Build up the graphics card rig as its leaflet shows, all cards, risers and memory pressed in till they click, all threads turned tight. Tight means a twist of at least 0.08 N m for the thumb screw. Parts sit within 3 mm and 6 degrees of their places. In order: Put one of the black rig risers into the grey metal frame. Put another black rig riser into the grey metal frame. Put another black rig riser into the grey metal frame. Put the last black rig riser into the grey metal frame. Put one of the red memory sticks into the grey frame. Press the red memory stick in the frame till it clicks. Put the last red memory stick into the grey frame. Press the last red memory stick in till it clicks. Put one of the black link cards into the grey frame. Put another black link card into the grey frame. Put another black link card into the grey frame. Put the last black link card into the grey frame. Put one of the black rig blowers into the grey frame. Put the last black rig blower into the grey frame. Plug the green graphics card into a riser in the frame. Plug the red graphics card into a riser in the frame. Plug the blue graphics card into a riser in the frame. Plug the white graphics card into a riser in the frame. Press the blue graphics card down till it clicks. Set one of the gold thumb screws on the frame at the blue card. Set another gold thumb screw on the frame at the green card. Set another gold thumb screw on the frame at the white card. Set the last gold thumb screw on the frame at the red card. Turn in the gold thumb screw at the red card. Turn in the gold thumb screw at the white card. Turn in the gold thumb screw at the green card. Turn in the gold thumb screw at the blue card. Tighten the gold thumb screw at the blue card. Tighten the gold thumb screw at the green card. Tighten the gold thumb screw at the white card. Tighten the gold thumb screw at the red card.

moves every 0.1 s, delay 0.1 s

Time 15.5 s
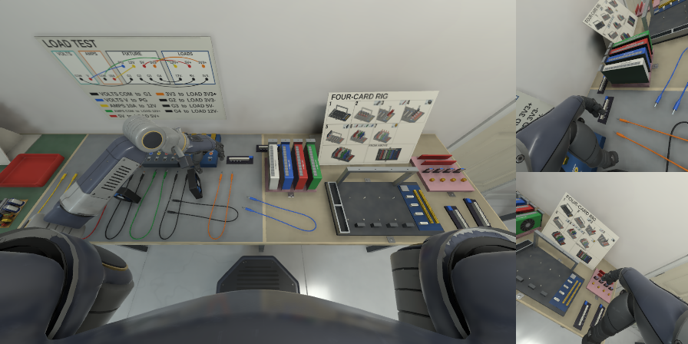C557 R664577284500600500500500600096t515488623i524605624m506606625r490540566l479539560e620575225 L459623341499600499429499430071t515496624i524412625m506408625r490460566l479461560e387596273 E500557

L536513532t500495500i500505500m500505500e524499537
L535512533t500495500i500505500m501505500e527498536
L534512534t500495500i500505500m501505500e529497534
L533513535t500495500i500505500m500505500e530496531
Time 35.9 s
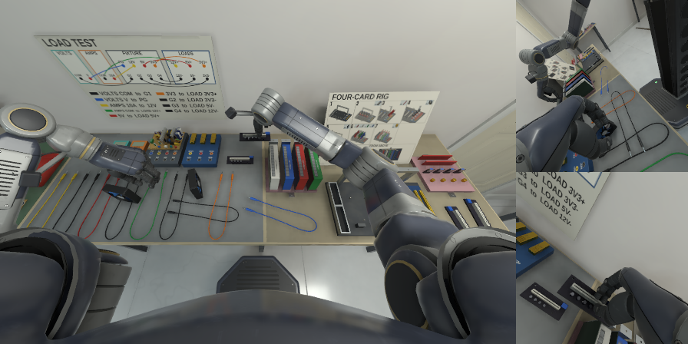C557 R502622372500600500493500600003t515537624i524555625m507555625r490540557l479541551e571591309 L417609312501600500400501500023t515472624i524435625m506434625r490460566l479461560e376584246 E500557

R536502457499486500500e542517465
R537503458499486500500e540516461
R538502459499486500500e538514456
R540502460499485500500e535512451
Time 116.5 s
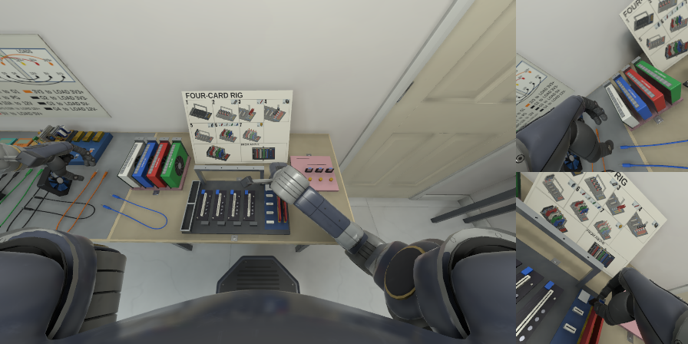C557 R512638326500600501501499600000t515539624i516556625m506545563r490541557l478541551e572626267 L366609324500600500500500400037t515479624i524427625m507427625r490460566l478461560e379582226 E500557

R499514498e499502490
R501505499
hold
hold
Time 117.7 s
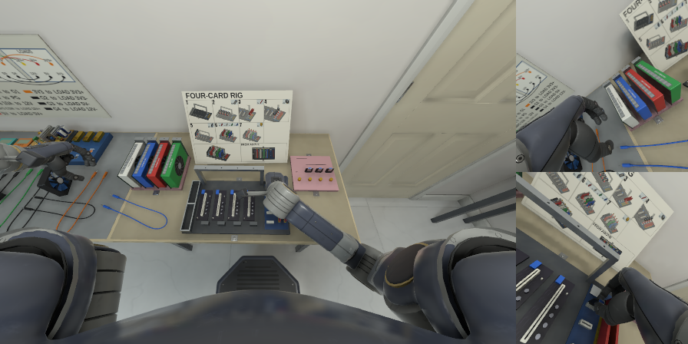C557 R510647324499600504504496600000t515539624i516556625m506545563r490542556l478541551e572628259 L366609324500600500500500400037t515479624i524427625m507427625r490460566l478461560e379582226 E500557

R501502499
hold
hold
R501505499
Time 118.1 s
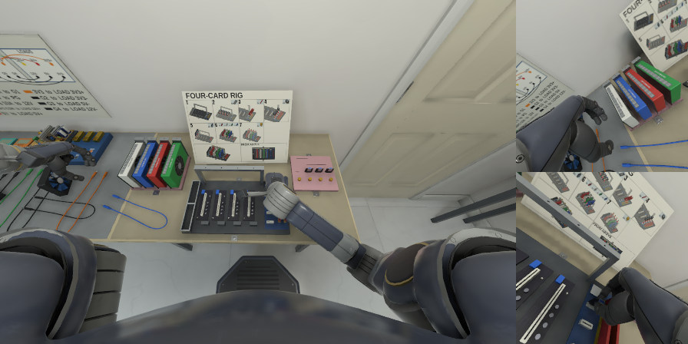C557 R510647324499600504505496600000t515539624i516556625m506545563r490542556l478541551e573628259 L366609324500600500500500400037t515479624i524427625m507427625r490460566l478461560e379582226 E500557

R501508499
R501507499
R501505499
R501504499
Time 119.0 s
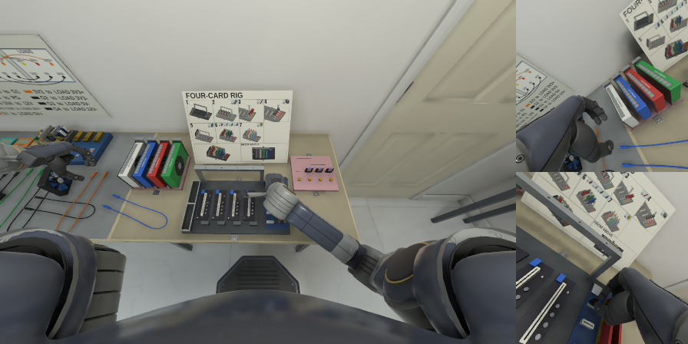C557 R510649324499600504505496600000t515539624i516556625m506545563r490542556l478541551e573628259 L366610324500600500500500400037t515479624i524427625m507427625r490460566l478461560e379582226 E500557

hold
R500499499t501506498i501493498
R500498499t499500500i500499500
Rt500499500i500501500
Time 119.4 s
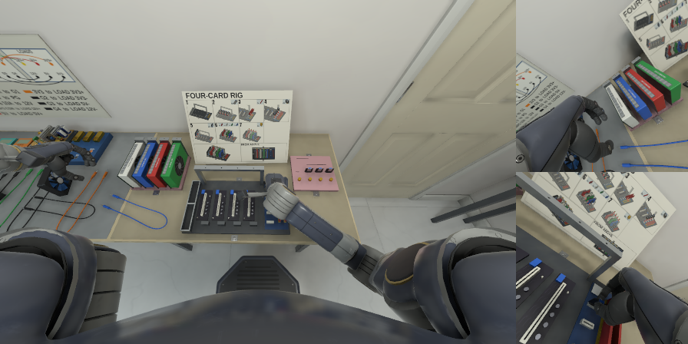C557 R510649324500600504505496600000t515539624i516556625m506545563r490542556l478541551e573628259 L366609324500600500500500400037t515479624i524427625m507427625r490460566l478461560e379582226 E500557

R501497499t500498500i500503500
R503489499t501497500i500504500
R506481501
R515479509t500497500m500500501r500500501l500500501
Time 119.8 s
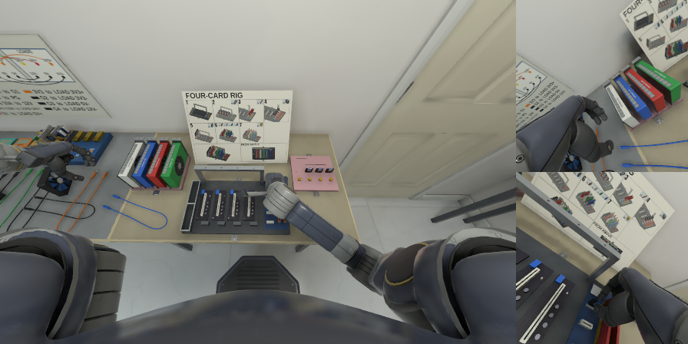C557 R510647324499600504504496600001t515536624i516559625m506545563r490542556l478541551e572628259 L366609324500600500500500400037t515479624i524427625m507427625r490460566l478461560e379582226 E500557

R526481517499499500500t500497500i499501500m500499505r500500503l500500503
R536487523i499501500m500499504r500499503l500499503
R542492527m500499507r500498507l501498505
R544494528499499500500i500501500l500499503
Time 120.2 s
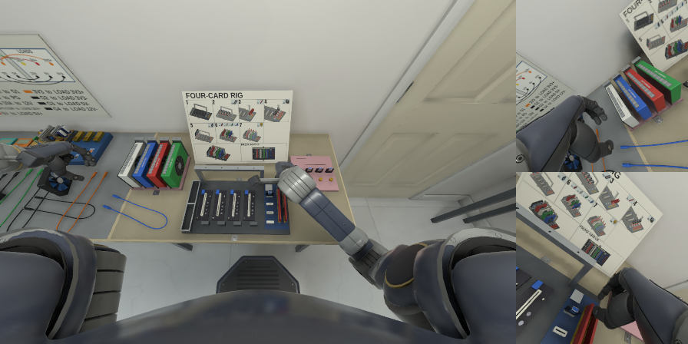C557 R520639331499600503503497600006t515532624i515561626m507544566r490542559l478541553e576626262 L366610324500600500500500400037t515479624i524427625m507427625r490460566l478461560e379582226 E500557

R543495527t500499500l500500503e522489506
R543495528499499499500m500500502r500500502l500500502
R542496527m500500502r500500502
R537503524m500500502
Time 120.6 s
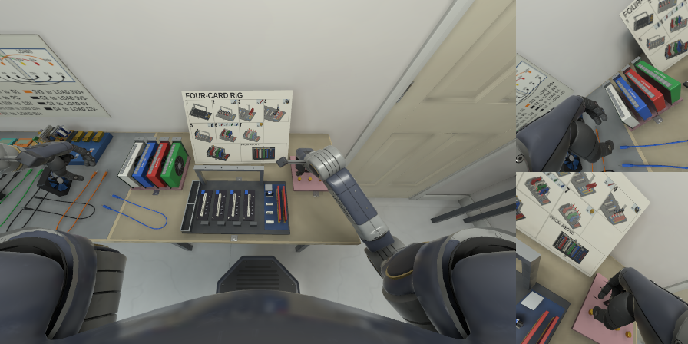C557 R539637344500600501502499600007t515532624i515562626m507544571r490540564l478540557e585622264 L366609324500600500500500400037t515479624i524427625m507427625r490460566l478461560e378582226 E500557

R531511519500500500500m500500502l501500501
R520518511m500500502
R509521504e499503491
R503514501l500499501e499502494
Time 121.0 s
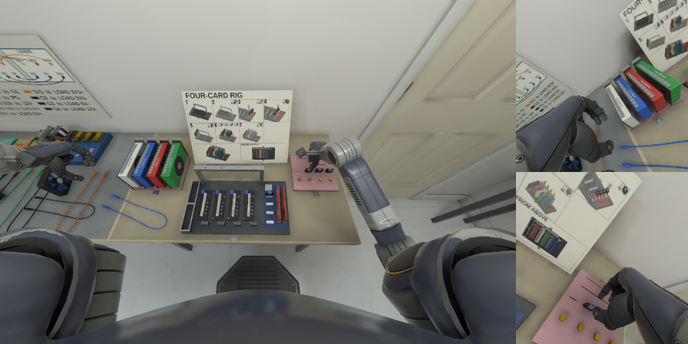C557 R552641352500600500502500600007t515531624i515562626m507543573r490540566l479540559e588620263 L366609324500600500500500400037t515479624i524427625m507427625r490460566l478461560e378582226 E500557

hold
hold
hold
hold
R501506499500499501500
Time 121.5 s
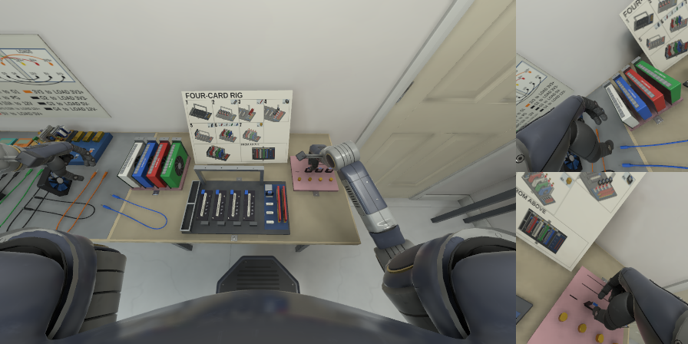C557 R553645353500600500502500600007t515531624i515562626m507543574r490540566l478539559e588620261 L366609324500600500500500400037t515479624i524427625m507427625r490460566l478461560e378582226 E500557

R501513499
R501514499
R501511499
R501506499
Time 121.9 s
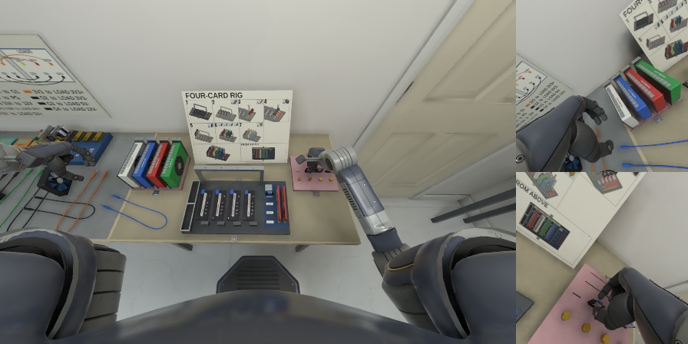C557 R553650353500600500501500600007t515531624i515562626m507543574r490540566l478539559e586622259 L366609324500600500500500400037t515479624i524427625m507427625r490460566l478461560e378582226 E500557

R501502499
hold
R501500499
Rt500503500i500495500
Rt500504500
Ri501494500
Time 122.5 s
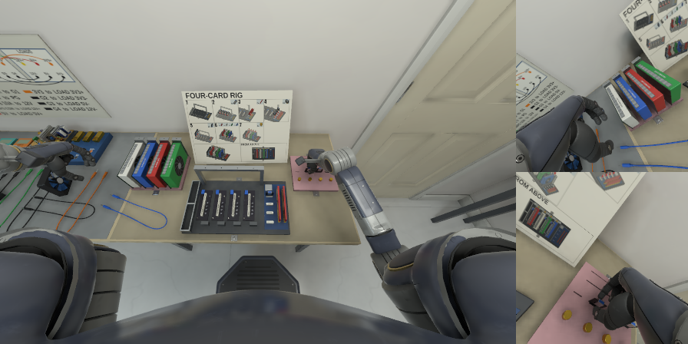C557 R553651353500600500501500600006t515532624i515562626m507543574r490540566l478539559e586622258 L366609324500600500500500400037t515479624i524427625m507427625r490460566l478461560e378582226 E500557

Rt500503501i501494500
Rt500503500i501494500
Rt500504500i501494499
Rt500504499
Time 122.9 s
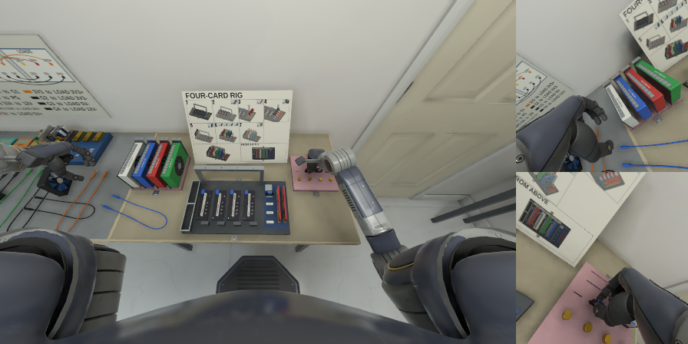C557 R553651353500600500501500600000t515535625i516555626m507543574r490540566l478539559e586622258 L366609324500600500500500400037t515479624i524427625m507427625r490460566l478461560e378582226 E500557

Rt501509497i501491496m500500498r500501498l501501498
Rt501515495i502486494m500500497r500500497
Rt502515495m500500497l501501497
R501499499i503485494m500500497r500500497
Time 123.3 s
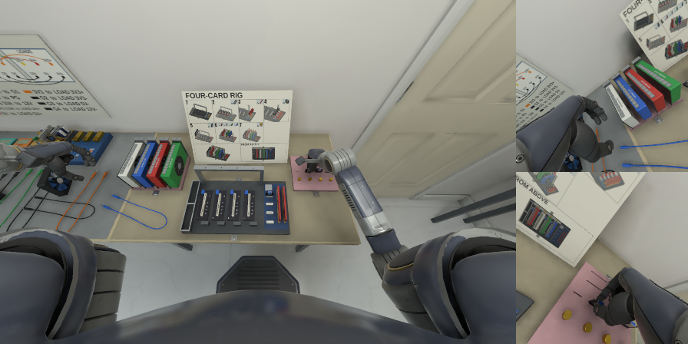C557 R553651353500600500501500600000t515537624i516554626m507543573r490540565l479540558e586622258 L366609324500600500500500400037t515479624i524427625m507427625r490460566l478461560e378582226 E500557

R501494499m500500497r500500497l500500498
R500488498m500500497l500500498
R496481495t501514495m500500497r500500497l500500498
R490476490
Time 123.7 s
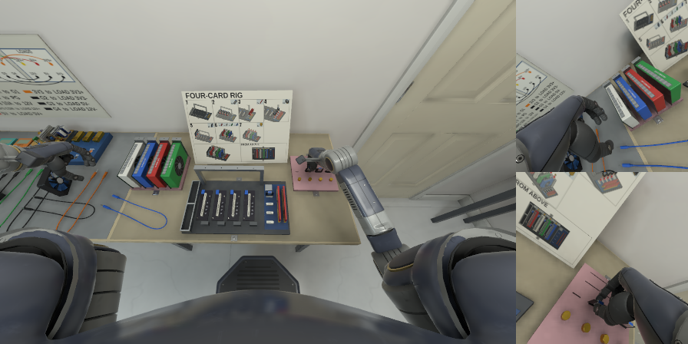C557 R553648353500600500501500600000t515537624i518554626m507544569r490540561l479540555e586622259 L366609324500600500500500400037t515479624i524427625m507427625r490460566l478461560e378582226 E500557

R479479481t502514495m500500497r500501497l500501498e499499504
R470485472
R464489467m500500497r500501498l500501498
R462490466
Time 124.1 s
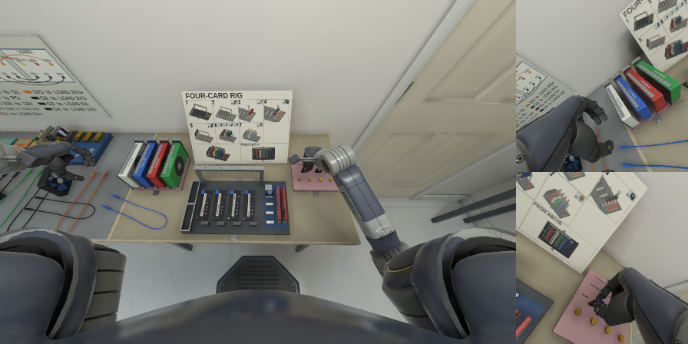C557 R544640345500600500501500600000t514538624i518554626m507544566r490541558l478541553e585622260 L366609324500600500500500400037t515479624i524427625m507427625r490460566l478461560e378582226 E500557

R462491465e486506502
R462493465t503513495m500501499r500501499l500501499
R462496465
R463499466
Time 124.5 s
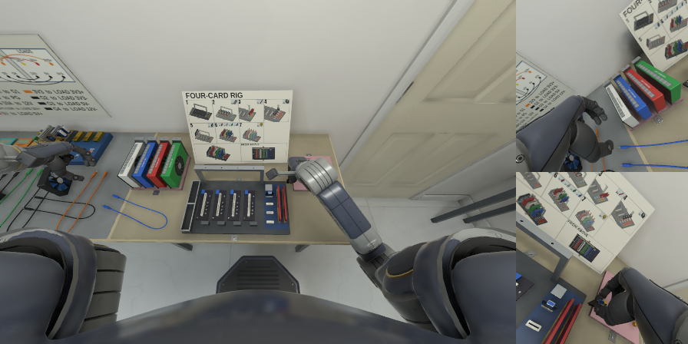C557 R527636330500600501501499600000t514538624i518554626m507544564r490541557l478541552e578626260 L366609324500600500500500400037t515479624i524427625m507427625r490460566l478461560e379582226 E500557

R467505469t504514495r500501499e485504500
R473513474e490503496
R484520484
R494522493
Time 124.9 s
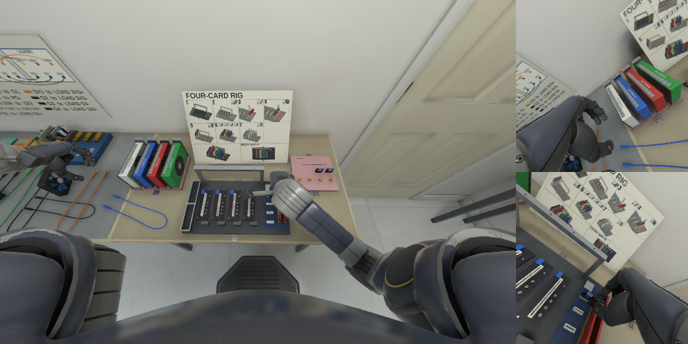C557 R512638317500600501501499600000t515537624i518554626m507545563r490542556l478542551e572628259 L366610324500600500500500400037t515479624i524427625m507427625r490460566l478461560e379582226 E500557

R499514497
hold
hold
hold
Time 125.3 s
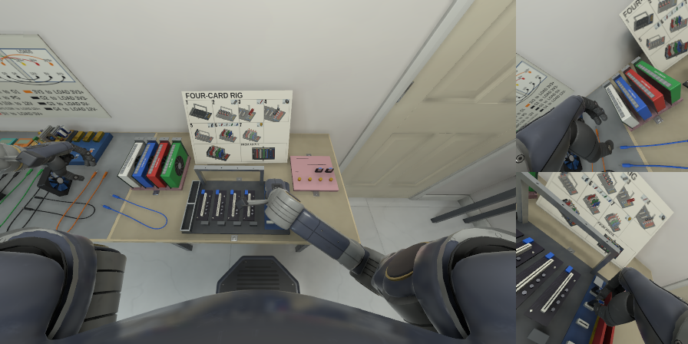C557 R510644315500600500501500600000t515537624i518554626m507545563r490543556l478542551e574628257 L366609324500600500500500400037t515479624i524427625m507427625r490460566l478461560e378582226 E500557

hold
R501500499501505500500
R501501499502510500500
R501501499503511500500
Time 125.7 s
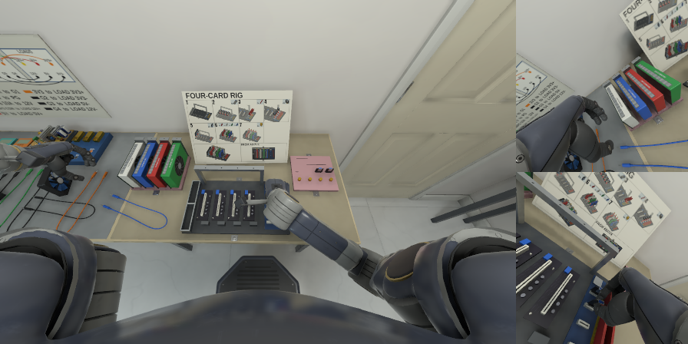C557 R510644315500600501506499600000t515537624i518554626m507545563r490543556l478542551e573628257 L366609324500600500500500400037t515479624i524427625m507427625r490460566l478461560e378582226 E500557

R502501499503510500500
R502501499502506500500
R501500499t505514495
hold
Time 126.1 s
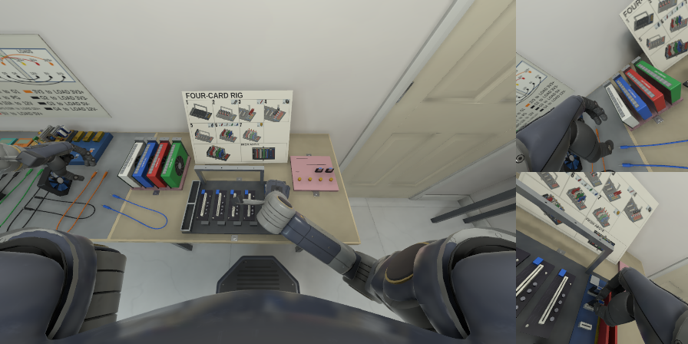C557 R510645315500600505518496598000t515537624i518554626m507545563r490543556l478542551e569629255 L366609324500600500500500400037t515479624i524427625m507427625r490460566l478461560e379582226 E500557

hold
hold
R501502500500497500500
R501504500500495500500
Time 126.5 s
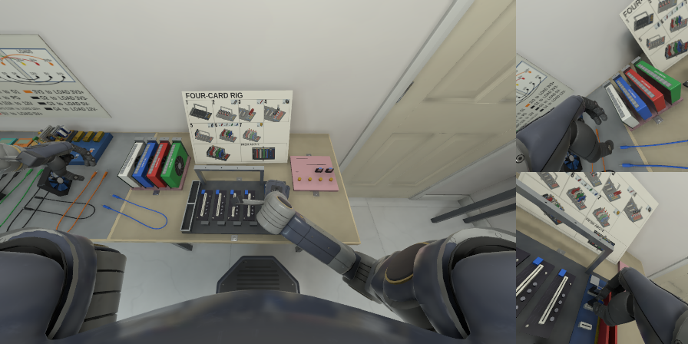C557 R510645315500600504517496598000t517537624i518554626m507545563r490543556l478542551e569629255 L366609324500600500500500400037t515479624i524427625m507427625r490460566l478461560e379582226 E500557

R502504499500496500500
hold
R501501499
R500502499
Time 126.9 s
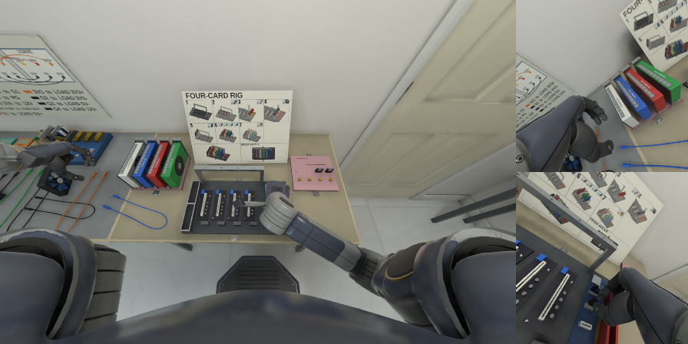C557 R510646315500600504513496599000t517537624i518554626m507545563r490543556l478542551e573628257 L366609324500600500500500400037t515479624i524427625m507427625r490460566l478461560e378582226 E500557

R501503499
R501503499
hold
hold
R501506499
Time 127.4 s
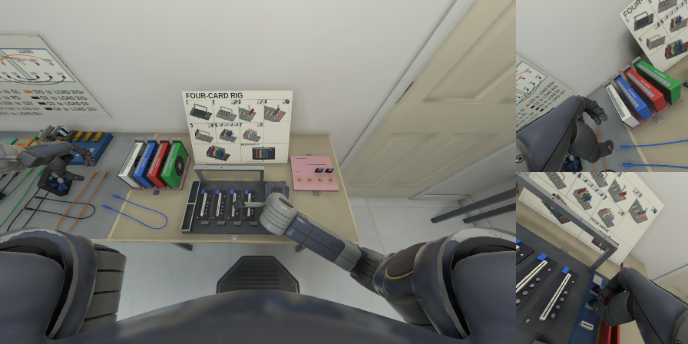C557 R510647315500600505512495599000t517537624i518554626m507545563r490543556l478542551e574628257 L366609324500600500500500400037t515479624i524427625m507427625r490460566l478461560e379582226 E500557

R502509499t502513496
R502510499499500500500
R501509499
hold
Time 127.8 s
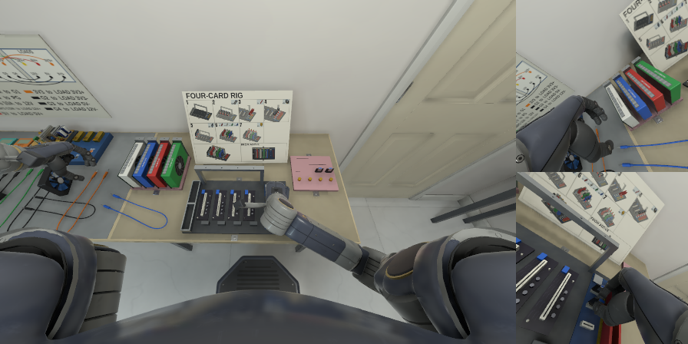C557 R510649316500600504512496599000t518537624i518554626m507545563r490543556l478542551e575627258 L366610324500600500500500400037t515479624i524427625m507427625r490460566l478461560e379582227 E500557

hold
R501497499
R501495498
hold
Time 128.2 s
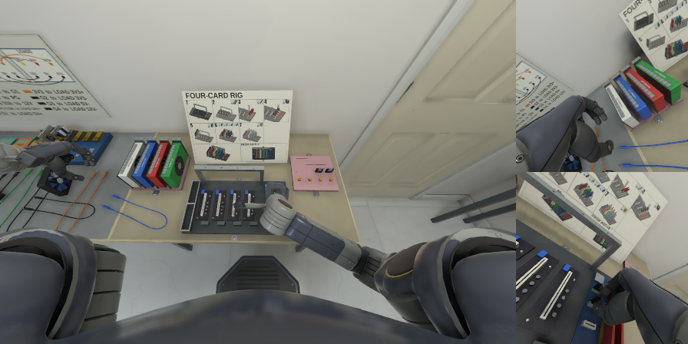C557 R510650315500600504512496599000t518538624i518552625m507545563r490543556l478542551e575627258 L366609324500600500500500400037t515479624i524427625m507427625r490460566l478461560e379582226 E500557

hold
R501499500
hold
hold
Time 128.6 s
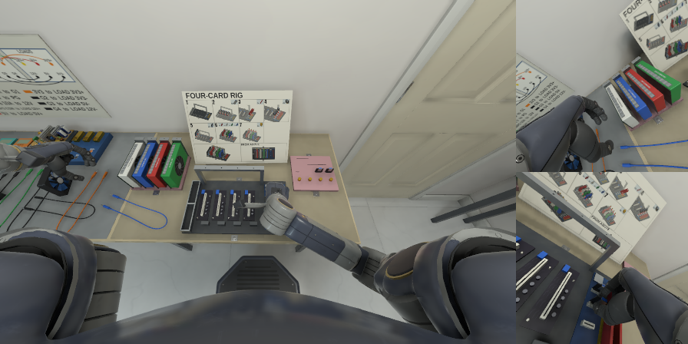C557 R510649315500600504512496599000t518538624i518552625m507545563r490543556l478542551e575627257 L366609324500600500500500400037t515479624i524427625m507427625r490460566l478461560e379582226 E500557

R499505497498497501500
R498509495497494502500
R499507496498496501500
R500505497
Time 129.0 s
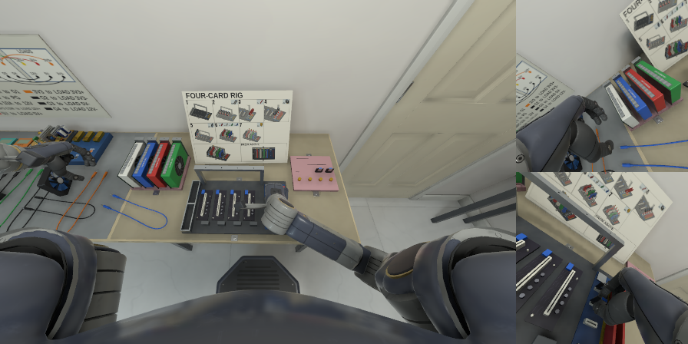C557 R509651315498600502508498600000t518538624i518552625m507545563r490543556l478542551e577626258 L366609324500600500500500400037t515479624i524427625m507427625r490460566l478461560e379582226 E500557

hold
hold
R501497499t500513496i501487495
R502495499
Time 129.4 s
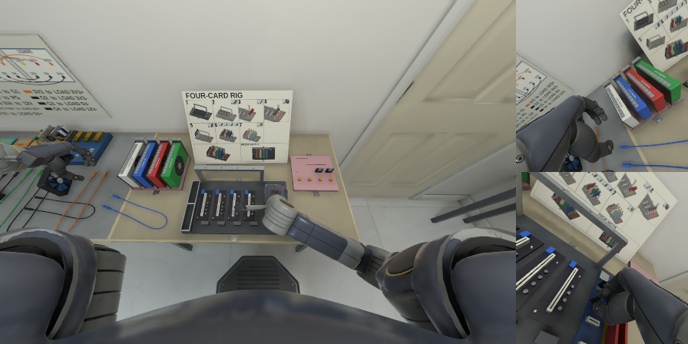C557 R509652314498600501507499600000t518538624i518552625m507545563r490543556l478542551e578626258 L366610324500600500500500400037t515479624i524427625m507427625r490460566l478461560e379582226 E500557

R501496499
hold
hold
hold
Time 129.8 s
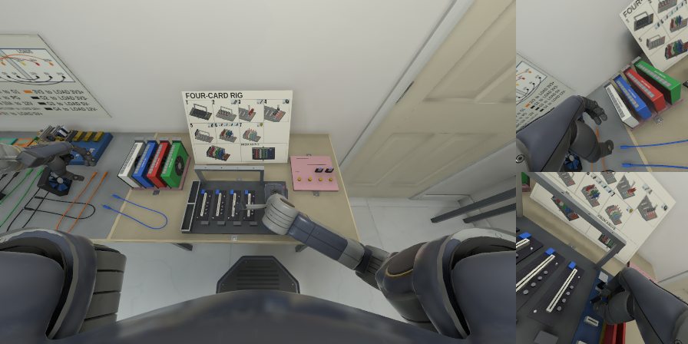C557 R509651314498600501507499600000t517539624i517552625m507545563r490543556l478542551e577626258 L366609324500600500500500400037t515479624i524427625m507427625r490460566l478461560e379582226 E500557

R501495499
R501490499
R501489499
R501491499
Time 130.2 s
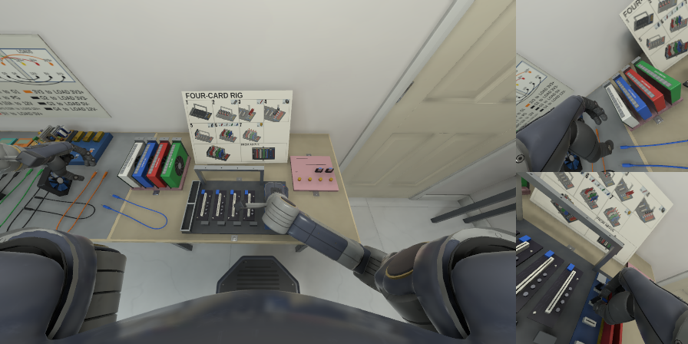C557 R509648314498600501507499600000t517539624i517552625m507545563r490543556l478542551e576627258 L366609324500600500500500400037t515479624i524427625m507427625r490460566l478461560e379582226 E500557

R501494499
hold
hold
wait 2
Rl501500502
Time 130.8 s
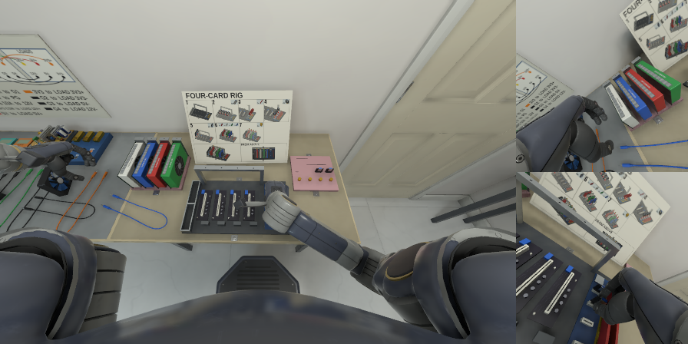C557 R509646314498600501507499600000t517539624i517552625m507545563r490543556l478542552e574627257 L366609324500600500500500400037t515479624i524427625m507427625r490460566l478461560e379582226 E500557

hold
hold
Rl501499502
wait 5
R501502500500498501500
R501505500500497501500
R502505499501498501500
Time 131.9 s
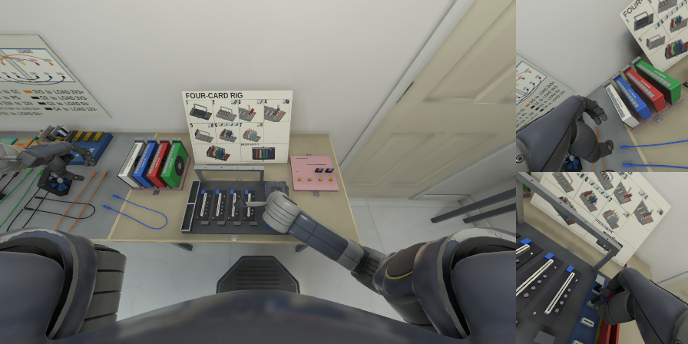C557 R509646314498600501506499600000t517539624i517552625m507545563r490543556l479541554e575627258 L366609324500600500500500400037t515479624i524427625m507427625r490460566l478461560e379582226 E500557

R501503499
R501502499
R500502499
R501502499
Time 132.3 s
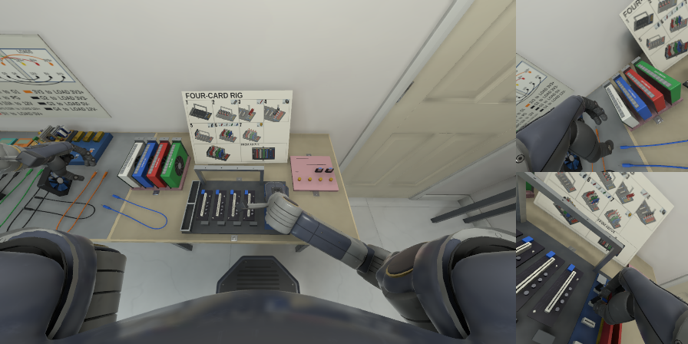C557 R509648314497600501504499600000t517539624i517552625m507545563r490543556l479541554e578626259 L366609324500600500500500400037t515479624i524427625m507427625r490460566l478461560e378582226 E500557

R501502499
hold
R501501499
R501500499
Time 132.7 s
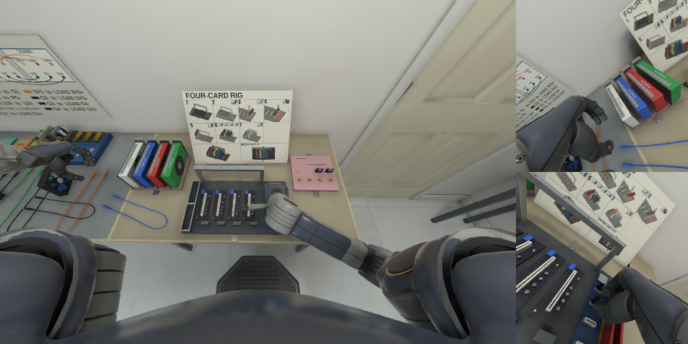C557 R509649314497600501504499600000t517539624i517552625m507545563r490543556l479541554e579626259 L366609324500600500500500400037t515479624i524427625m507427625r490460566l478461560e379582226 E500557

hold
R501500499
R501503499
R501506499
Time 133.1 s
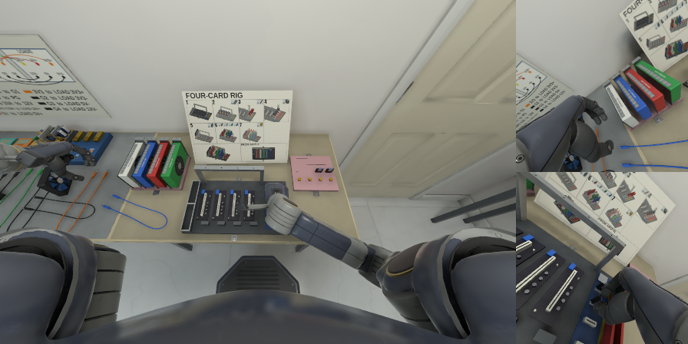C557 R509650314497600501504499600000t517539624i517552625m507545563r490543556l479541554e579626259 L366609324500600500500500400037t515479624i524427625m507427625r490460566l478461560e379582226 E500557

R501505499
R501503500
hold
R501499499
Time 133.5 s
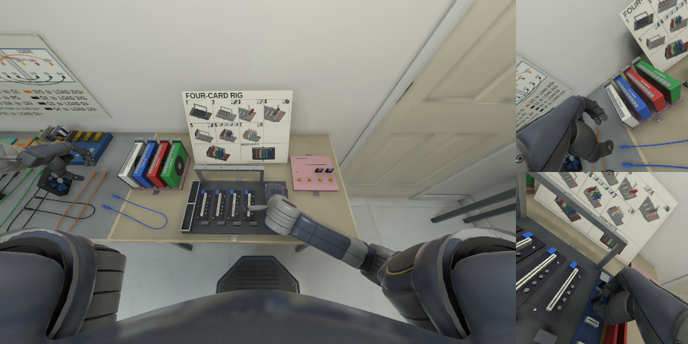C557 R509652314497600501504499600000t517539624i517552625m507545563r490543556l479541554e580625259 L366609324500600500500500400037t515479624i524427625m507427625r490460566l478461560e379582226 E500557

R501497499
R501495499
hold
hold
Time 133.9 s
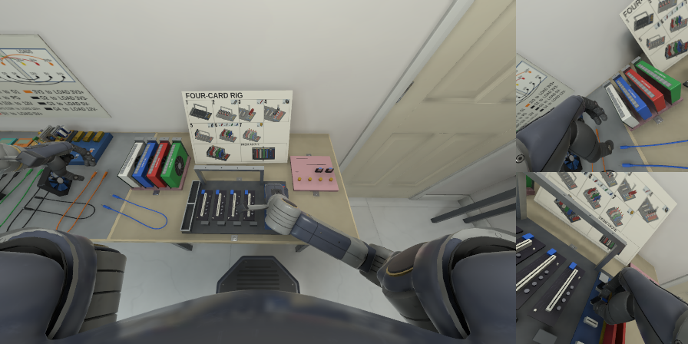C557 R509650314497600501504499600000t517539624i517552625m507545563r490543556l479541554e579625259 L366609324500600500500500400037t515479624i524427625m507427625r490460566l478461560e379582226 E500557

hold
R501503499500499501500
R502505499500497501500
R502504500
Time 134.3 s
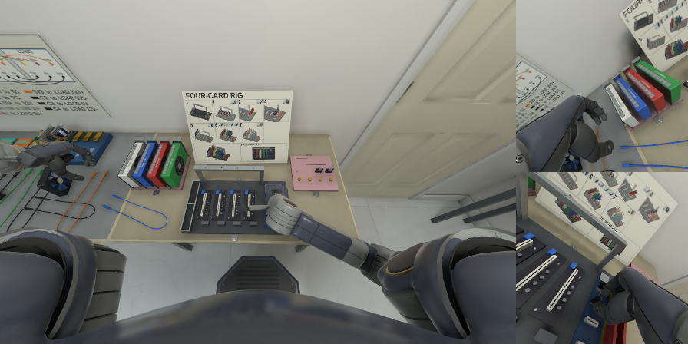C557 R509651314496600501503499600000t517539624i517552625m507545563r490543556l479541554e580625259 L366609324500600500500500400037t515479624i524427625m507427625r490460566l478461560e379582226 E500557

R501502499
hold
hold
R501498499
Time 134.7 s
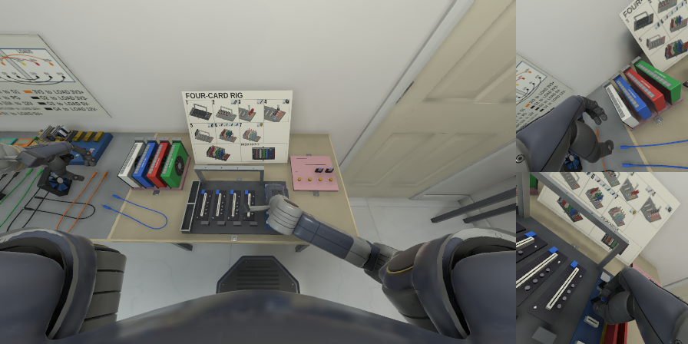C557 R509652314496600501502499600000t517539624i517553625m507545563r490543556l479541554e582624260 L366609324500600500500500400037t515479624i524427625m507427625r490460566l478461560e379582226 E500557

R501496499
hold
hold
hold
R501495499
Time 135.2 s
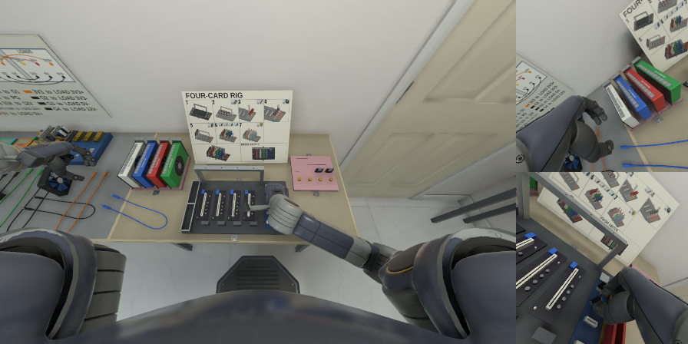C557 R509651314496600501502499600000t517539624i517552625m507545563r490543556l479541554e581624260 L366609324500600500500500400037t515479624i524427625m507427625r490460566l478461560e379582226 E500557

R501490499
R500489499
R500490499
R501494499
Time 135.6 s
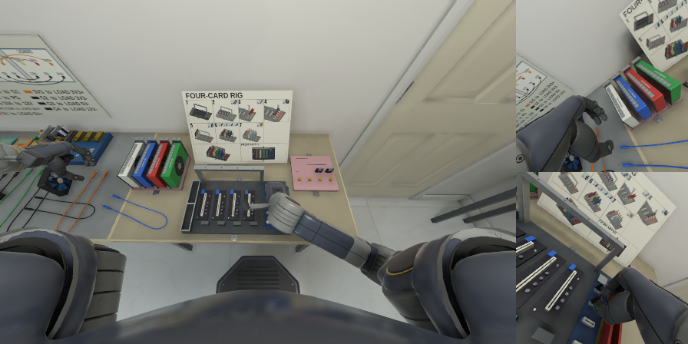C557 R509648314496600501502499600000t517539624i517552625m507545563r490543556l479541554e580625259 L366609324500600500500500400037t515479624i524427625m507427625r490460566l478461560e379582226 E500557

hold
hold
hold
hold
R501503500503502498500
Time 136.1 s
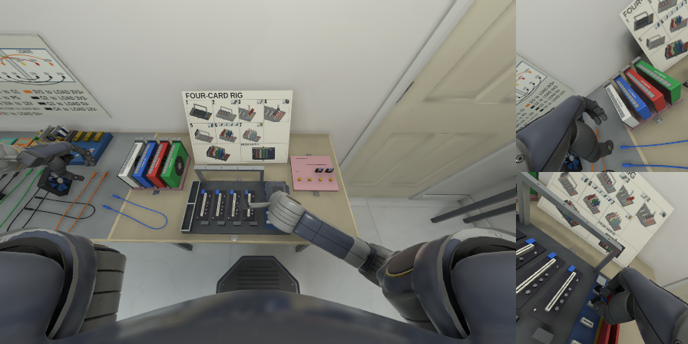C557 R509646314496600501502499600000t517539624i517552625m507545563r490543556l479541554e579625259 L366609324500600500500500400037t515479624i524427625m507427625r490460566l478461560e379582226 E500557

R502506500506504496500
R502505500
R501503500
R501503499500501500500
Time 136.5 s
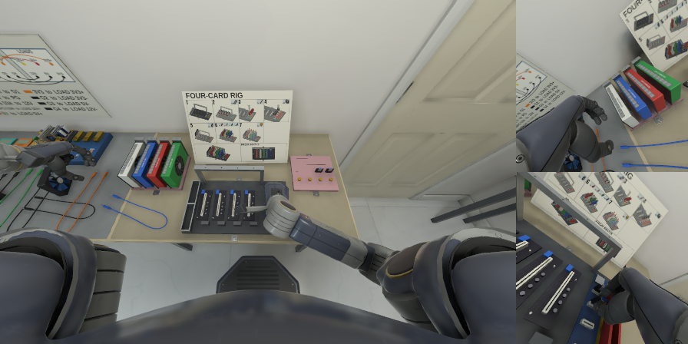C557 R510648315500600507505493600000t517539624i517552625m507545563r490543556l479541554e579625260 L366609324500600500500500400037t515479624i524427625m507427625r490460566l478461560e379582226 E500557

R501503499
R501503499
R501502499
R501501499
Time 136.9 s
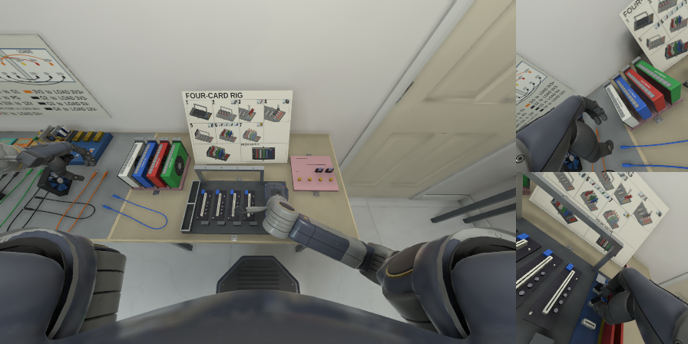C557 R510650315500600506506494600000t517539624i517552625m507545563r490543556l479541554e579625260 L366609324500600500500500400037t515479624i524427625m507427625r490460566l478461560e379582226 E500557

hold
R501500499
hold
R501500499
R501503499
R501506499
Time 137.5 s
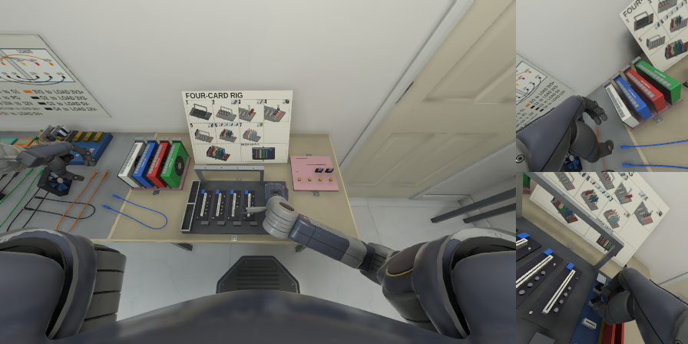C557 R510650315500600506506494600000t517539624i517552625m507545563r490543556l479541554e579625260 L366609324500600500500500400037t515479624i524427625m507427625r490460566l478461560e379582226 E500557

R501507499
R501507499
hold
hold
R501504499
